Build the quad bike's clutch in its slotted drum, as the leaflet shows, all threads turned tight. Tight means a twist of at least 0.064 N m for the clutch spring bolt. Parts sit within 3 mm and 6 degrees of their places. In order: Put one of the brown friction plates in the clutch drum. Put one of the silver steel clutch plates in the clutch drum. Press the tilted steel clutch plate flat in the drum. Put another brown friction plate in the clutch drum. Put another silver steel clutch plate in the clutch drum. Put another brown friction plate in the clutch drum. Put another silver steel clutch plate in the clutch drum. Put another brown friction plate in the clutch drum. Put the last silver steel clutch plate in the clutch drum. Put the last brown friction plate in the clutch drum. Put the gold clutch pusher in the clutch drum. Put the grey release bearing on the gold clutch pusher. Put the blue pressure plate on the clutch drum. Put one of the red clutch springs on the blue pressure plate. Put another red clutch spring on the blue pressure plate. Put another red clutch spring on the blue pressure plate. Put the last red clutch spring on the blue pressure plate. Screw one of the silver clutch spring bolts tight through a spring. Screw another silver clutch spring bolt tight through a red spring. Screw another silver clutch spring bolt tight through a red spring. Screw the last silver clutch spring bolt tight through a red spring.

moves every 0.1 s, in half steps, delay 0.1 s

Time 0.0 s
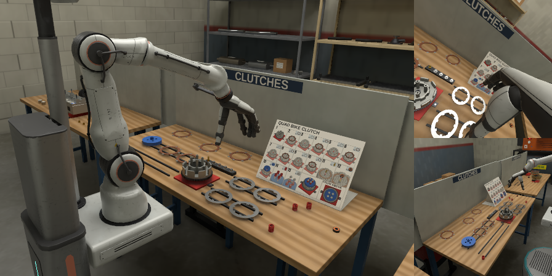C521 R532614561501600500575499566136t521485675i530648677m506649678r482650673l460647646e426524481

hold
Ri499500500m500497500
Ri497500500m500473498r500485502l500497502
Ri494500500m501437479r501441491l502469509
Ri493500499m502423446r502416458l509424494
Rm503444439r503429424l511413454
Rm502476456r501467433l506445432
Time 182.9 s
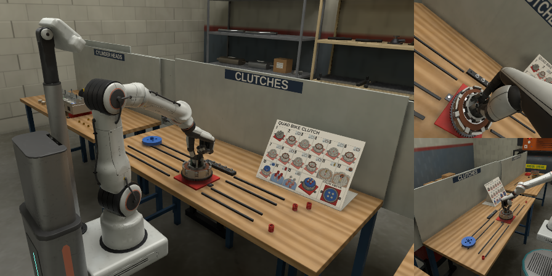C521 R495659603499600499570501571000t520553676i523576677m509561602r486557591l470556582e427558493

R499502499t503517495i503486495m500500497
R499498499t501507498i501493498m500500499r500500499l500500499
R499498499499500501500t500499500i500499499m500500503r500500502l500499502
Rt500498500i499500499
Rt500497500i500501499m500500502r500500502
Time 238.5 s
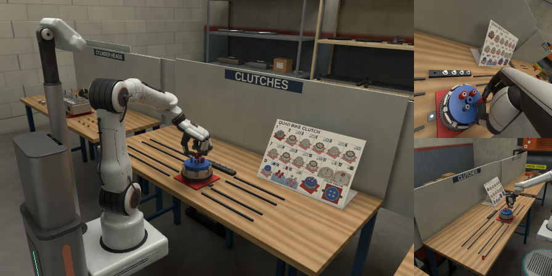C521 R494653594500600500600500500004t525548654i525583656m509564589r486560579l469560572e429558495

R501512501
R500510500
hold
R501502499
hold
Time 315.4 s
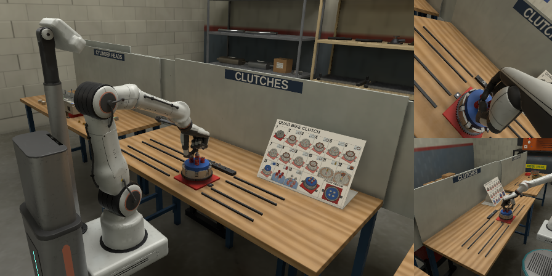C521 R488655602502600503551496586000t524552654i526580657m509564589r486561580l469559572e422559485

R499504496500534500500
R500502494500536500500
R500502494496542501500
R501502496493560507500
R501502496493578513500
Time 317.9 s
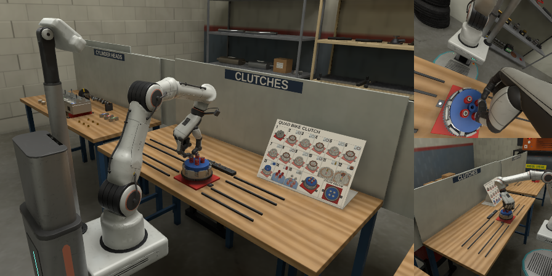C521 R487655603517598508415519450000t525552655i526580657m509564589r486561580l469559572e450567531

Rt500497500i500503500
Rt500495500i500505500m500500501r500500501l500500501
Ri499506499m500499507r500500504l500499502
Rm500497510r500499506l501497507
Ri499502500m500498511r500498505l501498505
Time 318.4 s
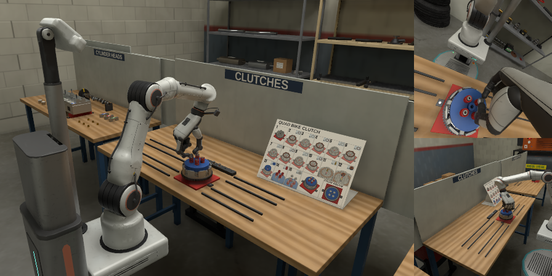C521 R487655603517598510415519450005t525548654i526585657m509563589r486561580l469559573e450567531

Rm500500509r500495506l501498508
Rt499500500i500499500m500500503r500496506
Rm500500503l501499505
Rm500501503r500500503
Rm500501503r500501502
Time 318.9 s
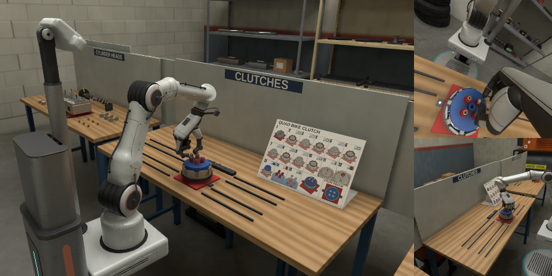C521 R487655603517598510415519450007t524546654i525588657m509561602r486556591l469555583e450567531

Rr500501502
Rr500501502l500500501
hold
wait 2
R501496493500458500500i500499500
R503494492501416501500
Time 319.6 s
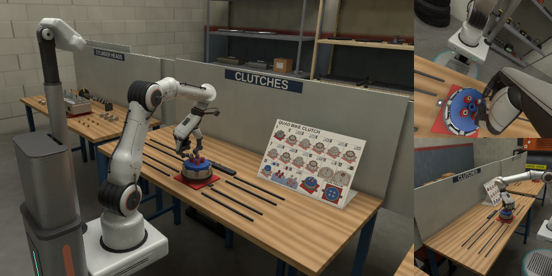C521 R487655603517598510415519450008t524546654i525588657m509562605r486557594l469555585e450567531

R501494493500396500500
R501498493499392499500
R503498494499388499500
R504498496499388499500
R504498496499386499500
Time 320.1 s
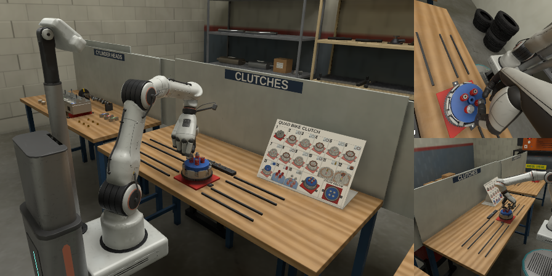C521 R487654603502598520490520403007t524546654i525588657m509562605r486557594l469555585e444565529

R504498496499386499500
R503498497499388499500
R503498497501388499500
R503498500500386494500
R501498499497388486500i500499500
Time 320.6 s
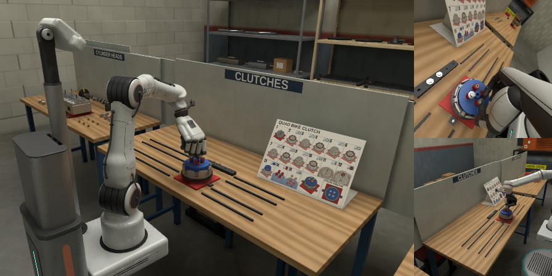C521 R487654602483598510581520445007t524546654i525588657m509562605r486557594l469555585e436560514

R499500499500392477500t500505500i500495500
R499500499504396473500
R497500497507418476500i501494500
R497498497507448484500t500498500i501494500
R500498497506478494500i501494500
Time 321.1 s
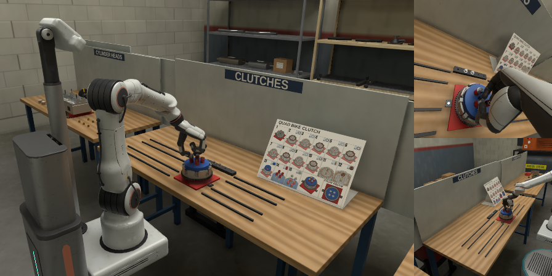C521 R488655602497600498595504531002t524550655i525584657m509562605r486557594l469555585e428558492

R501498499504498499500t501501499i501496498r500500499l501500499
R500500497500526506500t502510496i502491494m500500496r500500496l501501497
R500500497496564518500t502517493i503485490m500499495l501501496
R501500499496592524500t502515493i503484490m500500495r500500496l501501496
R501500499498602524500t502516493i503482490m500500495r500500496l501501496
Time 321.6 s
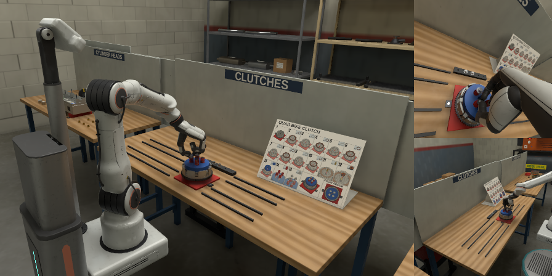C521 R488655601495600500597505523000t525552653i527580657m509562602r486557591l470556582e429558495

R500500500500608520500m500500496r500500496
R499500501500612511500t502517492m500500496r500501496l500501497
R497500500500612503500m500500496r500501496l500501497
R496500501499612501500
R497500503499612501500m500500496r499501496l500501497
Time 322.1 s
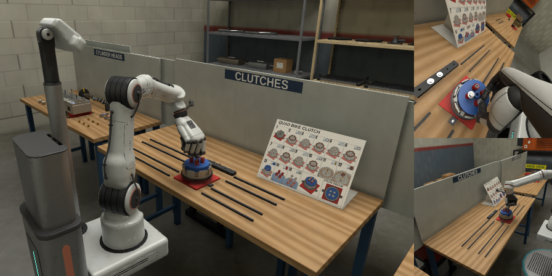C521 R487655602487598515569519430000t524552654i526580657m509562595r486558585l470558577e436560516

R499500504499614501500
R500500503499612501500m500501497r499501497l500501497
R501500504500612503500
R501500504501612501500m500502498r500502498
R503500503501610501500
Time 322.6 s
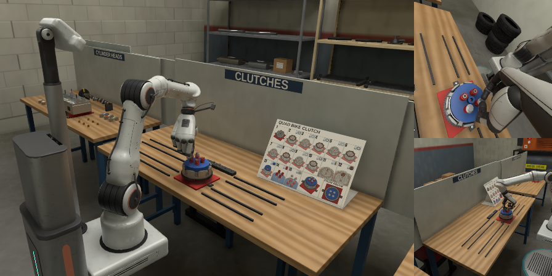C521 R487655602506598518473519406000t524552654i526580657m509562590r486559580l469559573e445566531

R503500503501602501500
R504500501501568501500
R504500499501532501500t502512494i502487493
Rt501504498i501496498
R504498496503486500500t500499500i500501500
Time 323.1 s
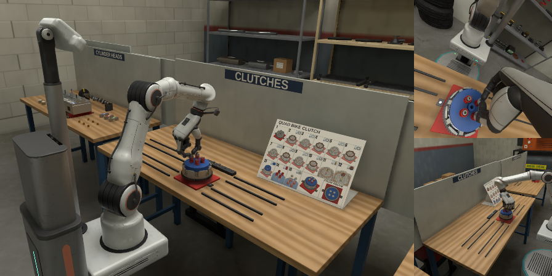C521 R487655603517598509416519449000t524552654i526580657m509564589r486560579l469559572e450567531

R503496494503448500500t500498500i500502500
R503496494501414501500t500497500i500502500
R503496494500396500500t500496500i500502499
R503498494500386500500t500495500i499506499m500499503r500499502l500499502
R503498494499382499500t500497500i499506499m500499508r500499505l500498505
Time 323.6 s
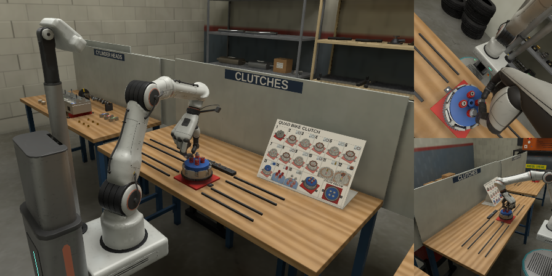C521 R487654603508598518456520413003t524549654i526583657m509564589r486560579l469559572e447566531

R503498494499384499500i499503500m500499508r500498505l501496506
R504498496499384499500m500500509r500498509l501498507
R504498496499382499500i500499500m500500508l500500505
R503498497500382497500m500500503r500499506l500501504
R503498500500384497500m499500503l501500502
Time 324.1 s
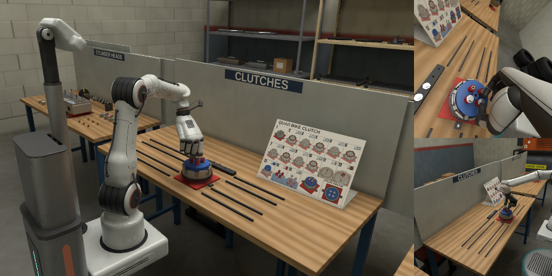C521 R487655602489598517550520416007t524546654i525588657m509562600r486557588l469556580e438561520

R503498500499386490500m499500503r500500503l501500502
R501498499497384480500t500501501i500498500l501499502
R497498497503394475500t501504501i501495500m500500502
R496500499507406473500
R497500497510420476500t501504500i501494500
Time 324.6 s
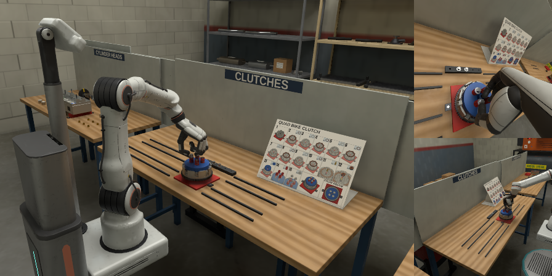C521 R488655602492600498598508516005t524548655i525587657m509562605r486557594l470556584e430558498

R499500496509448489500t500498500i500495500
R500498497506472497500i500495500
Rt500504498i500495497m500500499r500500499l500500499
Rt501512494i502489493m500500496r500500496l501500496
Rt502519491i503483489m500500495
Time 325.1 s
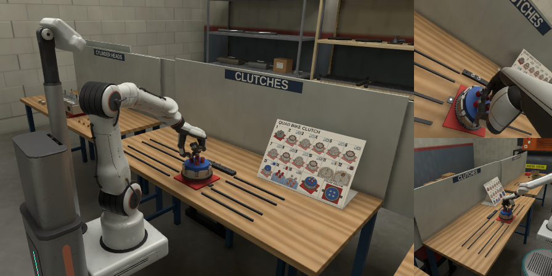C521 R488655602503600501582497557001t524549655i525581658m509562605r486557594l470555584e425559486

Rt502515492i503484490m500500495r500500496l501501496
R499498499500510500500t502516492i503482490m500500495r500500496l501501496
R500498500497534506500m500500496r500500496
R501498499494554511500m500500496r500501496l500501497
R501498499494560514500m500500496r500501496l500501497
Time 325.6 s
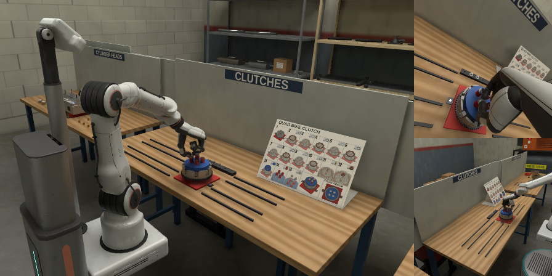C521 R488655602501600501588499547000t524552654i526581657m509562597r486557587l470557578e427559489

R501498499496572518500
R501500499498592524500m500500496r499501496l500501497
R501500499500606523500
R499500499501614513500m500501497r499502498l500501498
R497500500499618504500
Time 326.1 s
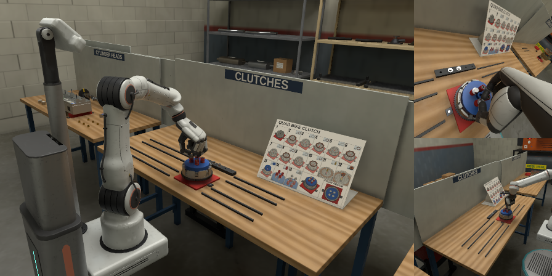C521 R487655601484598506595517473000t524552654i526580657m509562591r486558581l469558574e433559507

R497500500499618501500t503517491m500502498r500502499l500501499
R497500503499618501500
R497500503499618501500r500502499
R500498503499618501500
R500498503500618503500
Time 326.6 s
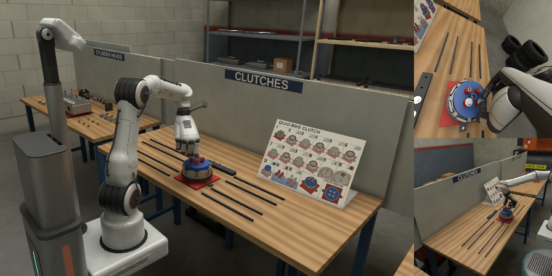C521 R487655602496598519527519406000t524552654i526580657m509564589r486560580l469560572e441564527

R501500504501616501500
R503498503501610501500
R503498503501600501500
R503498500501566501500
R504498499503532503500t502512494i502488494
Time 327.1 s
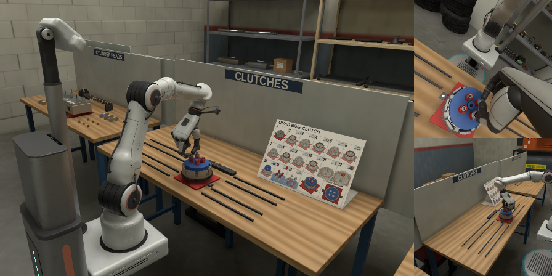C521 R487655603516598511424519438000t524552654i526580657m509564589r486561580l469560572e449567532

R503498497504508501500t501504498i501496498
R504496496503486500500t500499500i500501500
R503496494501448499500t500498500
R503496494500414500500t500497500i500502500
R503496494500394500500t500496500i500502499
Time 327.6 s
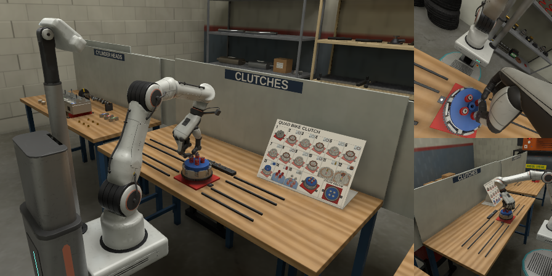C521 R488655603515598513426519436000t524552654i526582657m509564589r486561580l469560572e449567531

R503498494500386500500t500495500i499506499m500499503r500499502l500499502
R503498494500382500500t500497500m500498509r500496505l501497504
R503498494499382499500i499503500m500497511r500497509l501497508
R504498496499380499500m500498510r500500506l501499505
R503498497499384499500m500500503r500500504l500499503
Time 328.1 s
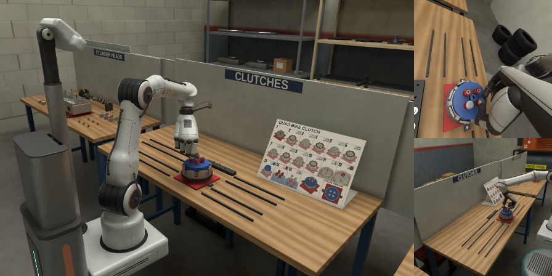C521 R487655602495598520520520404007t524546654i525588656m509562597r486558585l469557577e441563526

R504498499499382499500m500500503r500500503l500500502
R504498499500382497500m500500503l500500502
R503498497499386490500m500500503r500500503l501500502
R500498497500386480500t500501500i500499500m500501503r500499504l501499504
R497500500503392475500t501504500i501495500
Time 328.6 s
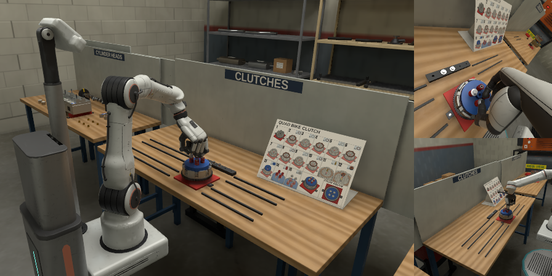C521 R487655602482598506592519465006t524546654i525588656m509561603r486558590l469556581e433559508

R496500499507400470500
R497500497510418476500t500504500i500495500
R499498496509448489500t500498500i500495500
R500498497504476496500
R501500499501496499500t500503498i501495497m500500499r500500498l500500499
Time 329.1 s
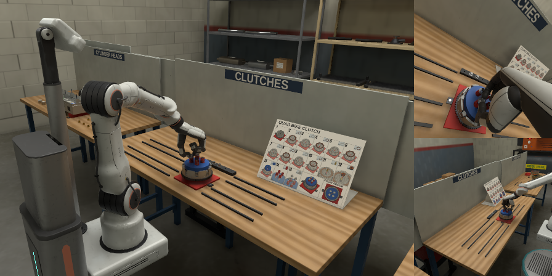C521 R488655602503600501585497553001t524550654i525583657m509562605r486557594l470555585e426559487

R500500497500514503500t501512495i502489493m500500496r500500496l501500496
R499500499497538508500t502518492i503484490m500499495r500500496l501501496
R500500500496554513500m500500495r500500496l501501496
R500500500496558513500t502515493i503483491m500500495r500500496l501501496
R501500499497568517500m500500496r500500496
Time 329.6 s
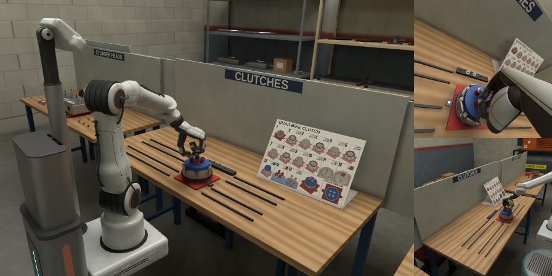C521 R488655601497600500594502533000t524552653i526581656m509561600r486557590l470556581e428558492

R501500499498590524500t502516493m500500496r500501496l501501497
R501500499500608523500m500500496r500501496l500501497
R499500499501616513500m500500496r499501496l500501497
R497500500499618504500t503517491m500500496r499501496l500501497
R496500501499618501500
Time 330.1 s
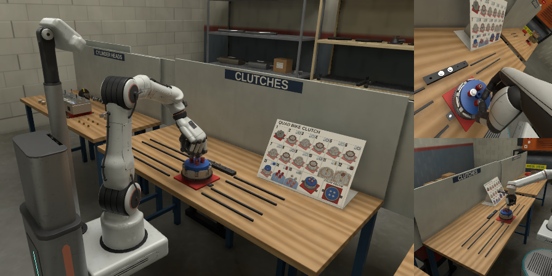C521 R487655601484598511585519450000t524552654i526580656m510562593r486558583l470558575e435559512

R497500503499618501500m500501497r500502498l500501498
R497500503499618501500
R500500503499618501500m500502498r500502499
R501500504500616503500
R501500504501614501500r499502499
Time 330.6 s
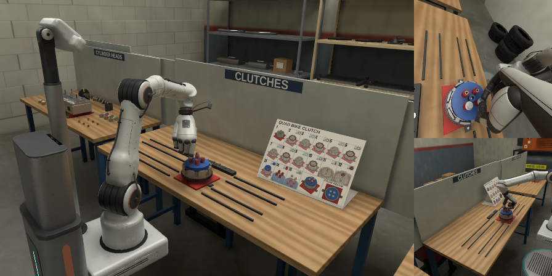C521 R487655602503598519492519402000t524552654i526580656m510563589r486559580l469559573e443565529

R503500503501610501500
R504500501501596501500
R504500499501562501500
R504500499501532501500t502511494i502489494
Rt500503499i500497499
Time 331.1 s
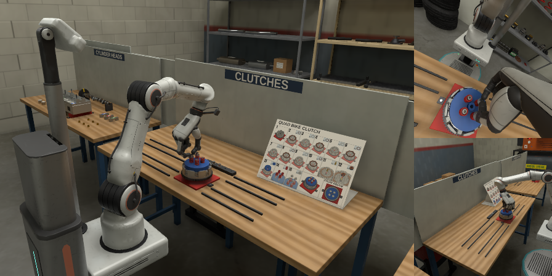C521 R487655603517598510418519446000t524552654i526580656m510564589r486561580l469559572e450567531

Rt500499500i500501500
Rt500498500i500502500
Rt500497500i500502500
Rt500496500i500502500
Rt500495500i499506500m500499504r500499502l500499502
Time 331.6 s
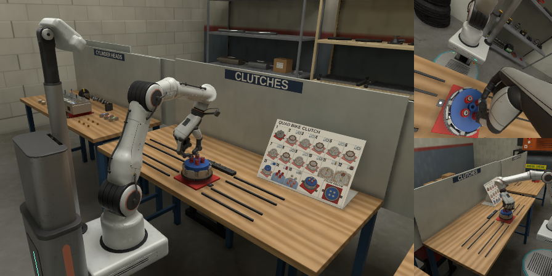C521 R488655603517598509415519450001t524551654i526582657m510564589r485561580l469559572e450567531

Rm500498509r500500505l501496504
Rm500497511r500498505l501497507
Ri500501500m499499510r501495506l501499504
Rm499500507r500497506l501500503
Ri500499500m500500503r500498505l501500502
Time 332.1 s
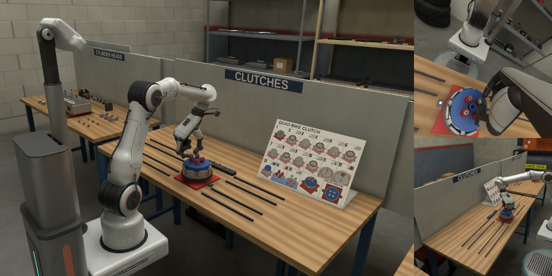C521 R488655603517598509415519450008t524546654i525588657m509561600r486558586l469556578e450567531

Rm500501503l500500502
Rr500500503l500500502
Rr500500503l500500502
R499498496500488500500l501500502
R500496494500450500500m500500501r500501502l501500503
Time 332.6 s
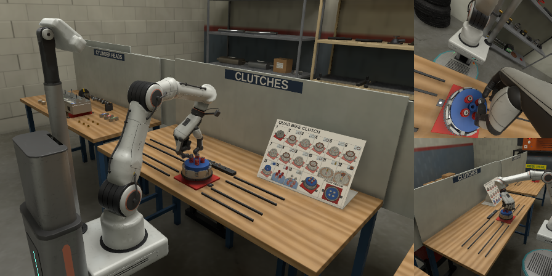C521 R488655603517598509415519450008t524545654i525588657m509562605r486556592l469556582e450567531

R500494494500412500500t500501501
R500496494500394500500
R500498494500386500500
R503498494500384500500
R504498496499384499500
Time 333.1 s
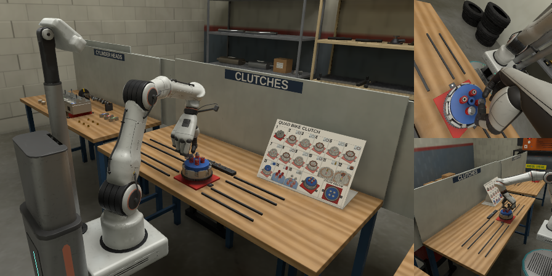C521 R487655603504598520476520405007t524546655i525588657m509561605r486557594l470556584e445566530

R504498496499382499500
R504498496499384499500
R506498497500382497500
R504498499500382497500
R501498499499386490500
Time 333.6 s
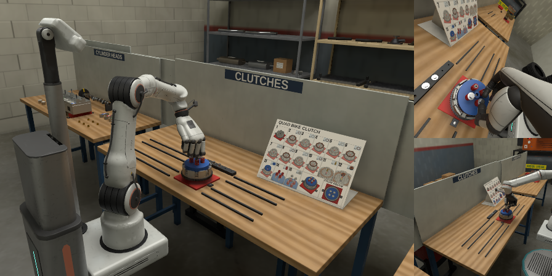C521 R487655602484598512575520437007t524546655i525588657m509561605r486557594l470556585e436560516

R500498500499386482500t500502500i500497500
R497500500503396475500t501505500i501495500
R497500497509402472500i501495500
R497500497509420477500t500500499i501494500
R499498496507452487500t500498500i501495500
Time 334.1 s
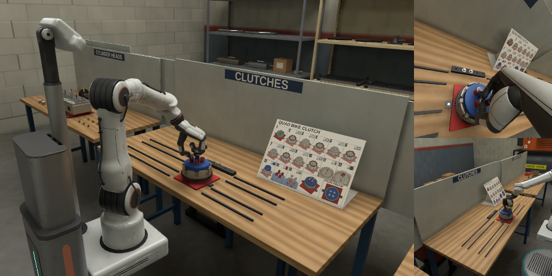C521 R488655602497600498594503533002t525550655i526584657m509561605r486557594l470556585e429558493

R500500500506478494500t500501498i500497498r500500499
R499500499504498499500t501510496i501491494m500500496r500500496l500500497
R500502497501518504500t502516493i503486491m500499495l501500496
R501500499496540510500t502516493i503484491r500500496
R500500500494554514500t502516493i503483491m500500495r500500496l501501496
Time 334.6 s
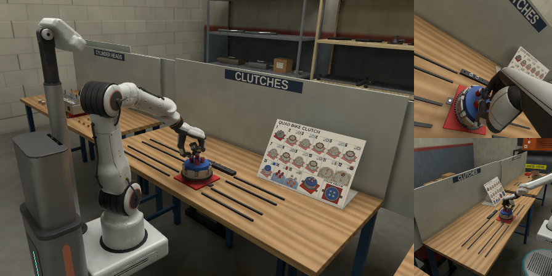C521 R488655602502600502587497549000t525552653i526581656m509561602r486557591l470556582e426559488

R500500500496558516500m500500495r500500496
R501500499498570518500t502516492r500500496l501501497
R501500499498592524500m500500496r500501496l500501497
R500500497501608521500m500500496r500501496l500501497
R499500499501614510500
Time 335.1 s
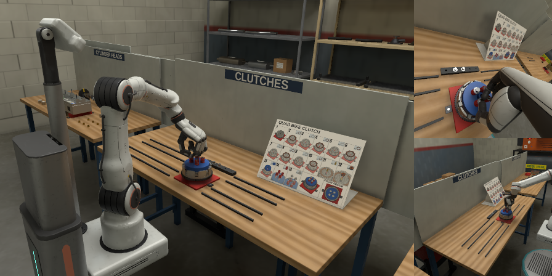C521 R487655601486599503598514486000t525552654i526580656m509561596r486557585l470557577e432558504

R497500500499616504500t502517491m500501496r499501497l500501497
R497500500499616501500
R497500503499618501500
R497500503499616501500m500502498r500502498l500501499
R500500503499614501500
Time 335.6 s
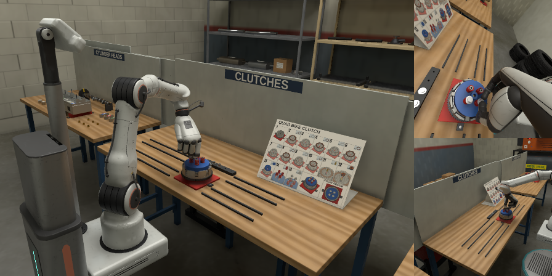C521 R487655602495598519532520407000t524552654i526580656m509562590r486558581l469559573e440563524

R500500503499616501500
R501500504501614501500r499502499
R503500503501608501500
R504500501501592501500
R503500500503558503500
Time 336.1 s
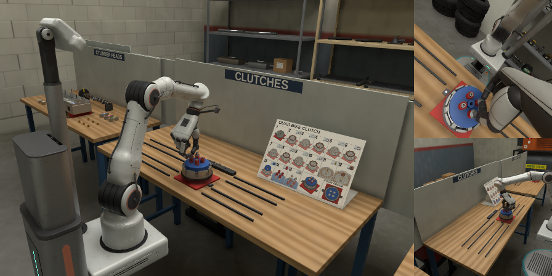C521 R487655603514598513433519428000t524552654i526580656m509564589r486561579l469560572e449567532

R503500497504528501500t502510495i502490495
R503498497503506500500t500502499i500498499
R503498497500480500500t500499500i500501500
R503496494501440501500t500498500i500502500
R503496494501408501500t500497500i500502500
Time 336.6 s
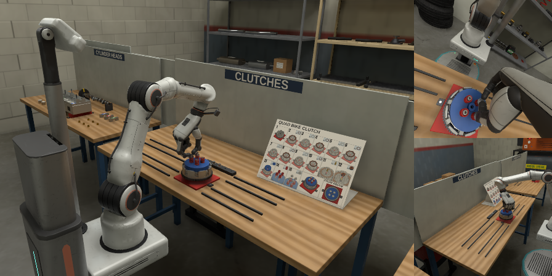C521 R487655603516598510419519444000t524552654i526581657m509564589r485561579l469560572e450567531

R501496493500390500500t500496500i500503500
R503498494500384500500t500495500i499505500m500499505r500498503l501498503
R503498494499382499500m500498510r501496505l500498504
R504498496499384499500m500498512r500497509l501497508
R503498497499384499500m500499510r500499506l500499505
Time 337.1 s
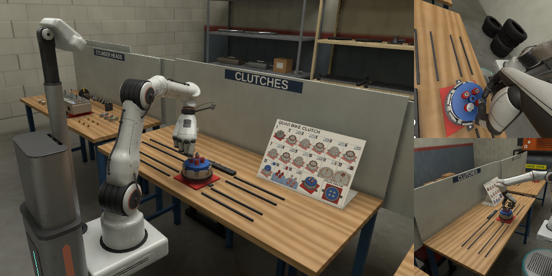C521 R487655603501598520493520402006t524547654i525586657m509563591r486560581l469558574e443564528

R503498497499384499500i500499500m500500503r500500504l500500504
R504498496501384499500m499500503r500500503l501500502
R504498499501384499500m499500503r500500503l501500502
R501498499499386487500r500500503l501500502
R500498500500388477500t500503500i500497499r500500504l501499503
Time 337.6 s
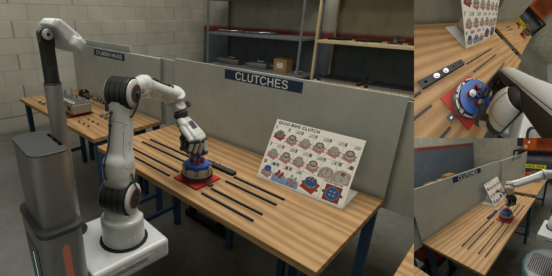C521 R487655602482598507589520459007t524546654i525587657m509561603r486557590l469557582e435559511

R497500500504396473500t500505500i500494499
R497500497507406473500m500501501
R497500497510424479500t500503500i500495500
R500498497507454490500t500498500i500495500
R500500500504478496500t501501499i501497499r500500499
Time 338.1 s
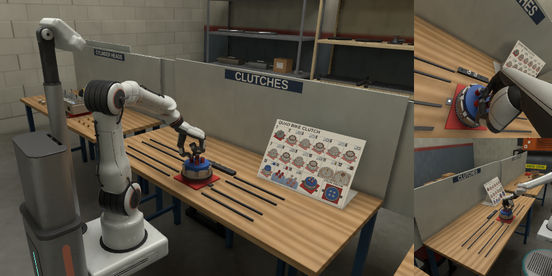C521 R488655601502600500588499548000t524550654i525583657m509561605r486557594l470556585e427559489

R500500500503492500500t501508496i502491495m500500497r500500496l500500497
R499500499501498501500t502515493i503486491m500500495l501500496
Rt502514493i503485491r500500496
Rt502516493i503484491m500500495r500500496l501501496
R499500499500514503500i503483491m500500496r500500496
